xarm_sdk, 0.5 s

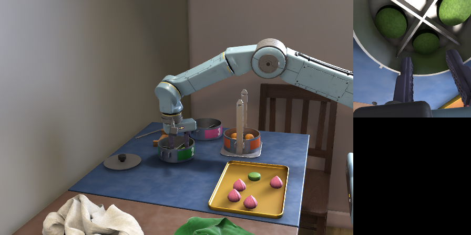R 735 70 57, -1 2 -100, -81 -59 0, 40. Camera 290 1201 566, 34 -89 -32, -94 -34 -4
arm.set_servo_cartesian([734.6, 70.5, 57.4, -179.9, 1.6, -54.2])
arm.set_gripper_position(474)

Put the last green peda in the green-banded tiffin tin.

arm.set_servo_cartesian([650.6, 93.2, 75.5, -180.0, 0.5, -54.1])
arm.set_gripper_position(568)
